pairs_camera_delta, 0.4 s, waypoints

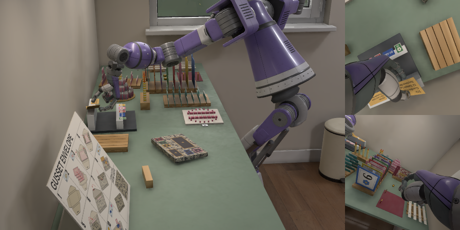R 246 -471 2360, -10 96 28, -100 -9 -3, 0, tips 33 78 94, 29 110 121, 5 40 64, -10 38 59. L -306 -44 1781, -77 64 2, -58 -68 -45, 32, tips 15 -23 124, 24 -70 125, 6 -70 125, -10 -40 66. Base. Camera 730, -1 -93 -37

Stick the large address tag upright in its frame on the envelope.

R: position x=+0 y=+0 z=+0 thumb thumb_x=+0 thumb_y=+0 thumb_z=+1 index index_x=+0 index_y=+1 index_z=+0 middle middle_x=+0 middle_y=+0 middle_z=+0 ring ring_x=+0 ring_y=+0 ring_z=+0 | L: position x=-2 y=+0 z=+5 rotation rx=-5.3 ry=+0.4 rz=-0.9 grip=-1 thumb thumb_x=+0 thumb_y=+0 thumb_z=+0 index index_x=+0 index_y=+1 index_z=+0 middle middle_x=+0 middle_y=+1 middle_z=-1 ring ring_x=+0 ring_y=+0 ring_z=-1 | base forward=+0 left=+0 turn_left=+0.0
